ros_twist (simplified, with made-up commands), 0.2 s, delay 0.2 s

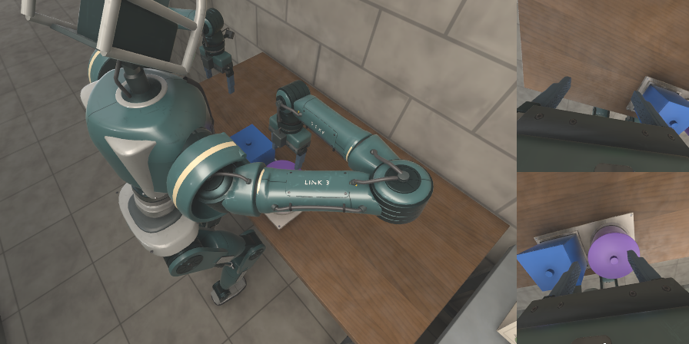R 294 -162 182, -1 0 -100, 0 -100 0, 85. L 330 232 181, 0 0 -100, 11 -99 0, 110. Base. Camera -61 -502 811, 34 45 -83, 78 -62 -2

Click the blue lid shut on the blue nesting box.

right_twist: {linear: {x: 0.016, y: -0.227, z: -0.007}, angular: {x: 0.00, y: 0.00, z: 0.00}}
right_gripper: {position: 0.110}
left_twist: {linear: {x: 0.000, y: 0.000, z: 0.000}, angular: {x: 0.00, y: 0.00, z: 0.00}}
left_gripper: {position: 0.110}
cmd_vel: {linear: {x: 0.000, y: 0.000}, angular: {z: 0.00}}
